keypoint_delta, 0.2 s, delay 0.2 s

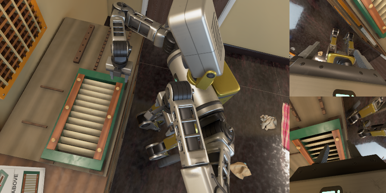R -28 788 496, -1 100 0, 98 1 -19, 57. L 150 664 252, 0 100 0, -30 0 95, 110. Base. Camera 950, 11 89 45, 99 -12 0

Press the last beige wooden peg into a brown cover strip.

R507454510497500501506499499 L500500500 B500500500
